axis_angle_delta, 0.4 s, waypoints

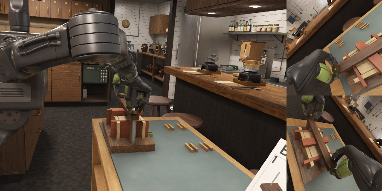R 411 -122 172, -1 1 -100, 82 58 0, 24, tips 14 27 124, 25 65 125, 6 66 125, -10 42 57, -22 41 51. L 420 133 173, 0 0 -100, -100 2 0, 25, tips 15 -27 124, 24 -66 125, 6 -67 125, -10 -41 57, -22 -41 51. Base. Camera 179 -949 422, 29 93 -22, 96 -29 7

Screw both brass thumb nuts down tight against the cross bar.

right position: 0.0 0.1 0.0; rotation: 0.00 0.00 -1.00 36.2; gripper: 0.9; thumb: 0.5 1.7 -0.5; index: -0.2 -0.9 -0.3; middle: 0.0 -0.7 -0.3; ring: 0.0 0.1 -0.1; little: 0.1 0.0 0.0
left position: -0.1 0.2 -0.1; rotation: 0.00 0.01 -1.00 35.9; gripper: 1.0; thumb: 0.0 -1.3 -0.4; index: -0.1 0.6 -0.2; middle: 0.0 0.6 -0.2; ring: 0.0 -0.1 -0.1; little: 0.0 -0.1 -0.1
base: 0.0 0.0 0.0
